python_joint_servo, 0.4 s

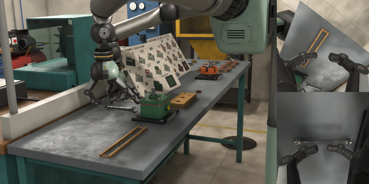R joints 83 2 -111 45 -74 12 -47, 618 -77 47, -9 -2 -100, -99 -4 9, 18, tips 0 -19 128, 23 102 130, 0 16 130, -23 98 133. L joints 122 70 -130 123 -76 3 -12, 414 377 179, 1 0 -100, 87 49 1, 24, tips 0 22 129, 23 -102 129, 0 -20 130, -23 -101 131. Torso joints 836. Base. Camera -187 1353 511, 43 -87 -25, -90 -43 -4
right.servo_j([1.450, 0.035, -1.936, 0.792, -1.295, 0.216, -0.820])
right.gripper.move(0.018)
right.move_thumb(0.000, -0.019, 0.128)
right.move_index(0.023, 0.102, 0.130)
right.move_middle(0.000, 0.016, 0.130)
right.move_ring(-0.023, 0.098, 0.133)
left.servo_j([2.122, 1.229, -2.265, 2.142, -1.330, 0.044, -0.202])
left.gripper.move(0.024)
left.move_thumb(0.000, 0.022, 0.129)
left.move_index(0.023, -0.102, 0.129)
left.move_middle(0.000, -0.020, 0.130)
left.move_ring(-0.023, -0.101, 0.131)
torso.move(0.836)
base.move(0.000, 0.000, 0.000)

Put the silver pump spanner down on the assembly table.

right.servo_j([1.411, 0.076, -1.829, 0.773, -1.314, 0.190, -0.329])
right.move_thumb(0.000, -0.018, 0.129)
right.move_index(0.023, 0.104, 0.128)
right.move_middle(0.000, 0.017, 0.131)
right.move_ring(-0.023, 0.103, 0.129)
left.servo_j([2.120, 1.228, -2.266, 2.142, -1.327, 0.042, -0.202])
left.move_index(0.023, -0.102, 0.130)
left.move_ring(-0.023, -0.104, 0.128)
